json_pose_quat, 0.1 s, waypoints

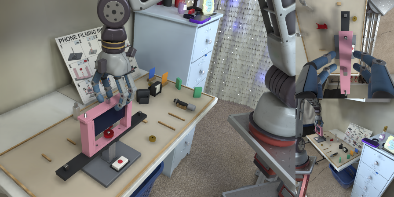R 838 -72 1053, 0 0 -100, -64 77 0, 42, tips 19 -29 147, 18 29 146, -18 30 146, -18 -29 146. Base. Camera 940 519 1429, -28 -80 -52, -96 28 7
{"arm": {"position": [0.838, -0.072, 1.053], "rotation": [0.000, 0.342, -0.940, -0.001], "gripper": 0.042, "thumb": [0.019, -0.029, 0.147], "index": [0.018, 0.029, 0.146], "middle": [-0.018, 0.030, 0.146], "ring": [-0.018, -0.029, 0.146]}, "base": [0.000, 0.000, 0.000]}

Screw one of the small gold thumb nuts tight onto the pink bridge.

{"arm": {"position": [0.838, -0.071, 1.054], "ring": [-0.018, -0.030, 0.146]}}
